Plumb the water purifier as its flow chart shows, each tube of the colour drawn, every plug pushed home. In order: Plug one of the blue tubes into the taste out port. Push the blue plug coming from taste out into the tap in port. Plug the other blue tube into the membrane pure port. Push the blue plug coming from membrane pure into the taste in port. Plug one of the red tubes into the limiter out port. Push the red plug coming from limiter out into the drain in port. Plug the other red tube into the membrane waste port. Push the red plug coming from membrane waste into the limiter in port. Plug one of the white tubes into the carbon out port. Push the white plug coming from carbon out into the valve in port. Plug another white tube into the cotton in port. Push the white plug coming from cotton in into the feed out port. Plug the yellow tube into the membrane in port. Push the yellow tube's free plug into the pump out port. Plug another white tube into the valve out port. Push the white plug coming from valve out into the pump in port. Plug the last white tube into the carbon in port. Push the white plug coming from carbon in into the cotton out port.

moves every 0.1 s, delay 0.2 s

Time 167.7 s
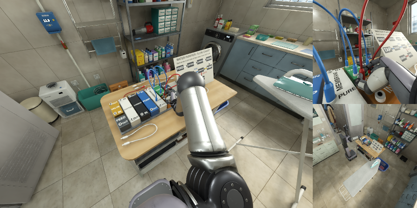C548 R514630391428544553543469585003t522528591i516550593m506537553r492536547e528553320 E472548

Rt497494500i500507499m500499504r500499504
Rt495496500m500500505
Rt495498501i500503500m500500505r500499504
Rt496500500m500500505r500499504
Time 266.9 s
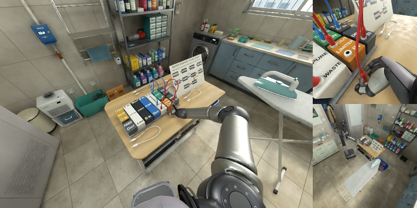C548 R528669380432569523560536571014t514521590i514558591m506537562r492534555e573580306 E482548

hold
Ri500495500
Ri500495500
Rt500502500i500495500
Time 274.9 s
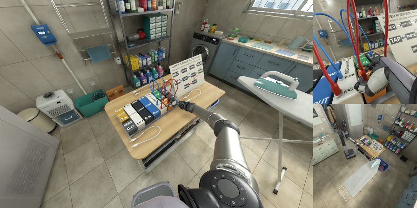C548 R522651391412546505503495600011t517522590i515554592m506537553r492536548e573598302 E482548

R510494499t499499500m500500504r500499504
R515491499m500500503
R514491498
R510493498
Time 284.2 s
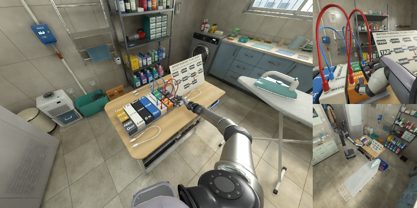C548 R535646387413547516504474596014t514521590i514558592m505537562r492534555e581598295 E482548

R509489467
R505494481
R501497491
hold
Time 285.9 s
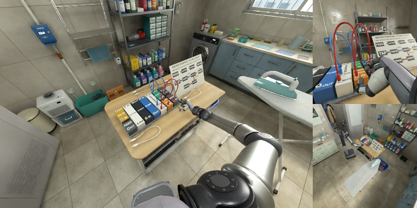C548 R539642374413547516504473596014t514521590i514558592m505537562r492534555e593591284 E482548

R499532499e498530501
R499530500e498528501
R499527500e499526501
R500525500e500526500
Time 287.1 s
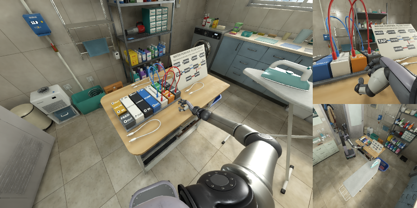C548 R539642374413547516504474596014t514521590i514558592m505537562r492534555e593592284 E482548

R499491499500501500500
R498481498500502499500
R496465497500503499500
R494451495500504498500
R493440494499504498500
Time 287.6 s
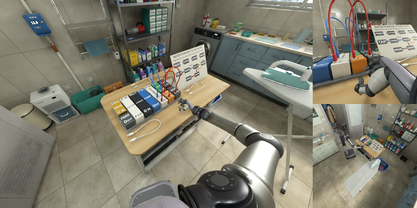C548 R539640374413547517505474596014t514521590i514558592m505537562r492534555e594590283 E482548

R493436494499505498500
R494443494499505498500
R494453495500504498500
R495462495500503498500
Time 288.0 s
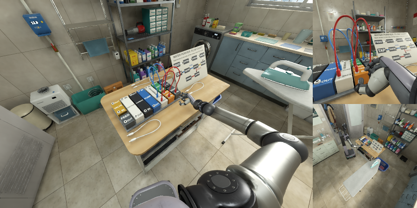C548 R537622373416549521509474596014t514521590i514558592m505537562r492534555e599580278 E482548

R496466496500505498500
R495472495500506498500
R492478494499508497500
R489483493498508496500
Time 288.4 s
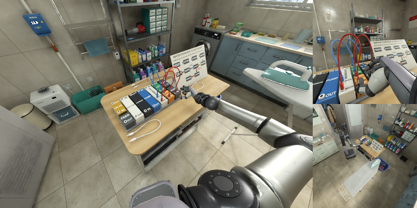C548 R536607371418551525513474596014t514521590i514558592m505537562r492534555e601573274 E482548

R484489491496512494500e500488498
R482493488496516493500e501502498
R480497485495519491500e501514502
R480499484495520491500
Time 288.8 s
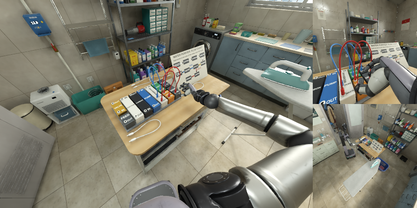C548 R533601370423555533522475594014t514521590i514558592m505537562r492534555e601566273 E482548

R480499484494521491500
R480500484494521492500
R480499484493521492500e483536530
R480498485493521492500e475535537
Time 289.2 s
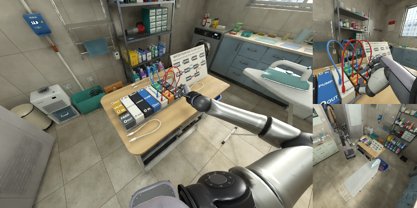C548 R527600365438564545541477588014t514521590i514558592m505537562r492534555e601572275 E482548

R479498485492522492500e469528543
R478499485492522493500e462521546
R479499486492522493500e459516545
R480498486492521494500e456509542
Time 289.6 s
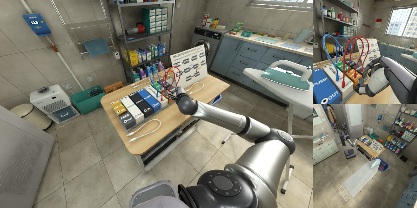C548 R521600360457573553560480578014t514521590i514558592m505537562r492534555e594584286 E482548

R483499488493518495500e462503534
R486499490494515496500e468496527
R484499491495510497500e477478522
R486499492495509498500e482453519
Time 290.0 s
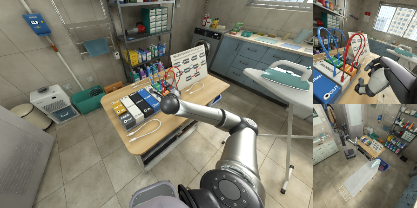C548 R515600355475581554575482563014t514521590i514558592m505537562r492534555e580588300 E482548

R487499492494512498500
R488499490493517497500
R486498488491520497500e460423512
R484497487491522497500e454428508
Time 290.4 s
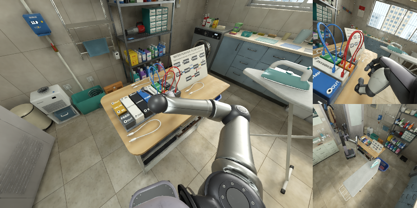C548 R511600352484584551582483554014t514521590i514558592m505537562r492534555e572576307 E482548

R484496487490523497500e453445504
R483497486490523498500e454463503
R481498486489522499500e456472501
R480498485489521500500e458477499
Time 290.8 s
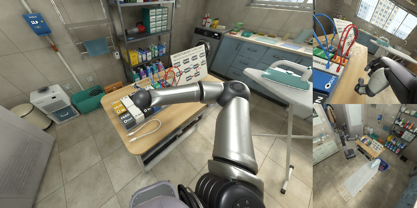C548 R506600348498590545593485534014t514521590i514558592m505537562r492534555e558553311 E482548

R479499485489521500500e460482498
R479498485490521501500e463486497
R479499485490521501500e464488496
R479499484490521502500e466488494
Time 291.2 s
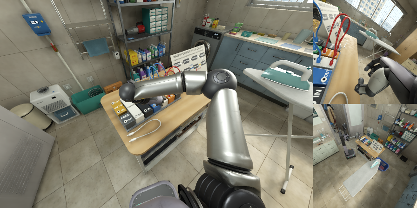C548 R501600343509594532598487511014t514521590i514558592m505537562r492534555e543545311 E482548

R479499484490521503500e469490493
R480498485490521504500e472493493
R480499485491521504500e475496494
R480499485491521505500e479500497
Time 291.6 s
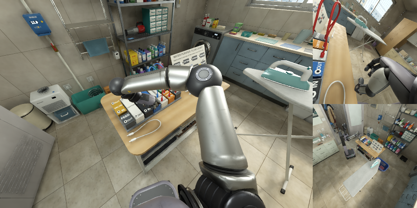C548 R494600338514597518599488488014t514521590i514558592m505537562r492534555e531541309 E482548

R480499485491521505500
R481499485491521506500
R481499485492521506500
R482500485492521506500
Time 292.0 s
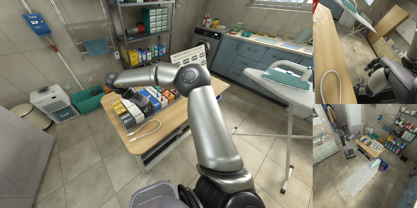C548 R487600332511599504593491464014t514521590i514558592m505537562r492534555e524540308 E482548

R481500484493521507500
R481500484493521507500
R482500484494521508500
R482501484494521508500
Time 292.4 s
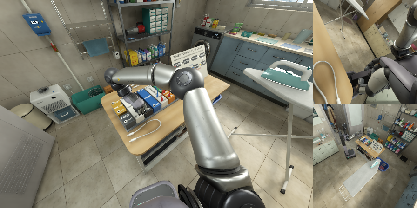C548 R480600327504600492582493443014t514521590i514558592m505537562r492534555e521543309 E482548

R483508485495519508500
R484519486495517507500
R485535487497513506500
R487549488497510505500
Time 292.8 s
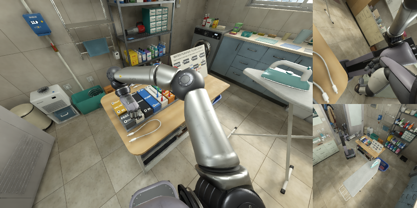C548 R474601322492599486566495425014t514521590i514558592m505537562r492534555e523545310 E482548

R488559489499508504500
R488564489499507503500
R488564489499506503500e495539508
R489562489499505503500
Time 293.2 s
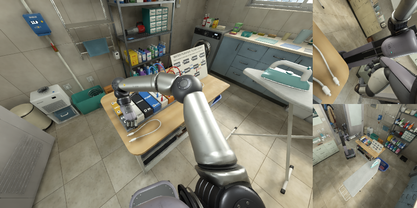C548 R469615318484597484555496417014t514521590i514558592m505537562r492534555e524552313 E482548

R491553491499505502500
R493540493500504502500
R495524496
R498511497
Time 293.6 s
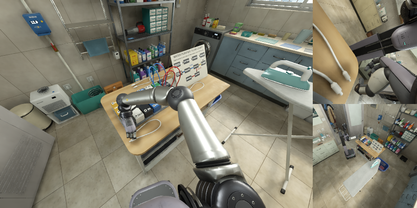C548 R465637314480597484550496413014t514521590i514558592m505537562r492534555e521565315 E482548

hold
R500500499
hold
hold
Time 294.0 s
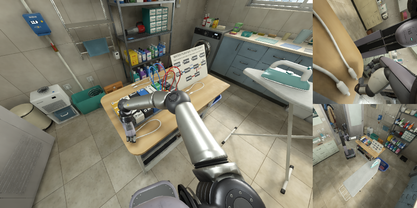C548 R464643313479596484548496412014t514521590i514558592m505537562r492534555e520569315 E482548

R501503500
R504509502
R507515503
R508520504
R506519503500500499500
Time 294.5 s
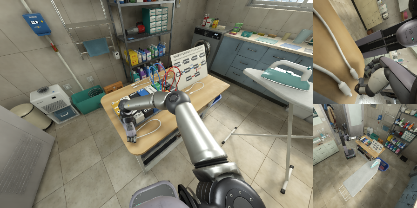C548 R465645314478596484548496412014t514521590i514558592m505537562r492534555e520569315 E482548

R503515502
R501508500
R501505499t500501500i500499500
Rt501505500i500495500
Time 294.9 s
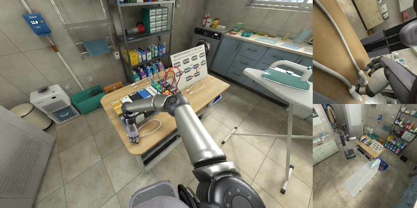C548 R466650315479596484548496412014t513521590i514558592m505537562r492534555e520573315 E482548

hold
Ri501495500
Ri501495500
R499503500t502500501i501495500
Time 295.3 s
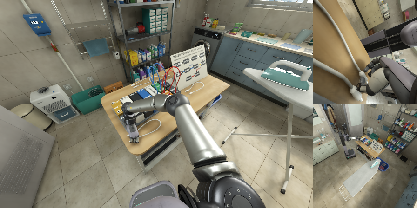C548 R467651315479597485548497412007t513526590i515554592m505537562r492534555e520573316 E482548

Rt501501501i501495500
Rt500498500i500499499
Rt500501498i500498498m500500499r500500499
Rt500504497i500496497m500500497r500500497
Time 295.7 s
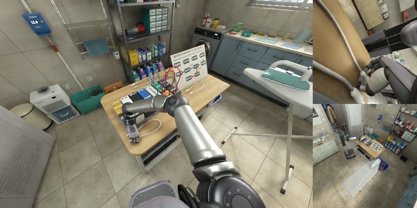C548 R467652315479597484548496412004t514526591i516550592m505537562r492534555e520574315 E482548

Rt501506498i501495498
Rt501506498i501494498m500500497r500500498
Rm500500497r500500498
Rt501506498r500500498
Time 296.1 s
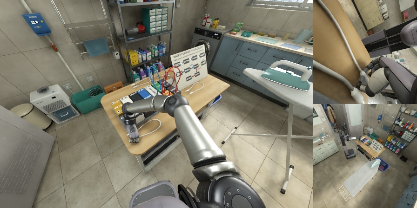C548 R467652315479597484548496412004t515527590i516549591m506537559r492534553e520574315 E482548

Rm500500497r500500498
Rr500500498
hold
R500497499t501511495i502489495m500501498r500501498
R500493499t502517491i504485490
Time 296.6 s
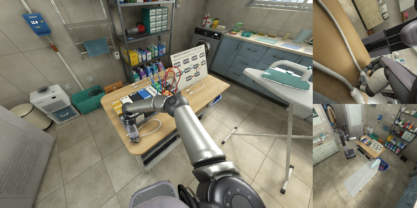C548 R467652315479597484548496412004t515527590i515549591m506537556r492534550e520574315 E482548

R500485499501498500500i504484490
R499478500501496498500t502518490i504483489m500500499r500501499
R499471502502492496500
R499468503502488493500
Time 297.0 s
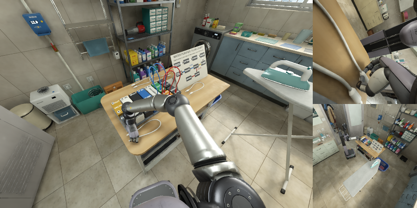C548 R467650315479597484549496413004t515527590i515548592m506538554r492535548e520572315 E482548

R499467504503484491500
R498467504504482489500
R498467504505481488500
R498467504506480488500
